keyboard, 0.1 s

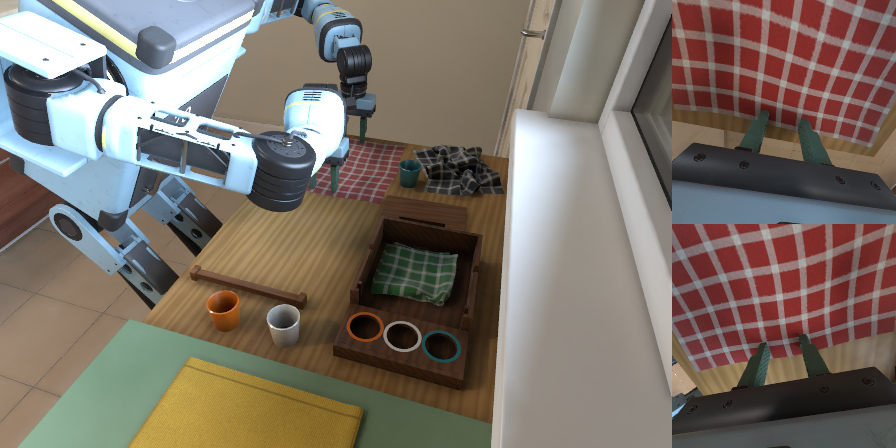R -32 592 895, 1 100 0, 95 -1 -33, 42. L 45 591 1134, 1 100 0, -95 1 33, 42. Base. Camera 605, 0 62 78, 100 0 0

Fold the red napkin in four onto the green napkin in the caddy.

R> x8 L> x9
